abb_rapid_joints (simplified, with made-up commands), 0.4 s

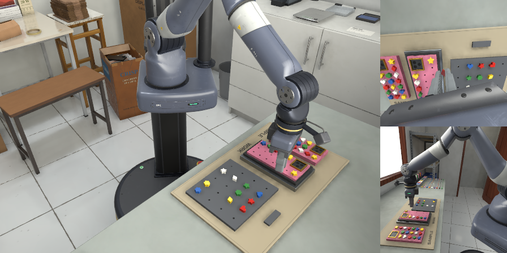R joints -32 54 69 0 57 -21, 521 287 894, 0 0 -100, 80 -60 0, 11. Torso joints 533. Base. Camera 1116 5 1470, -80 6 -59, 8 100 -1
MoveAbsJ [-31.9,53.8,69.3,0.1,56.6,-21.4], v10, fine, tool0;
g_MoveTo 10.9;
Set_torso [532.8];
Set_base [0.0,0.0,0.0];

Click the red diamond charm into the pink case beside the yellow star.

MoveAbsJ [-35.2,54.3,69.0,-0.2,56.6,-5.0], v80, fine, tool0;
g_MoveTo 0.0;
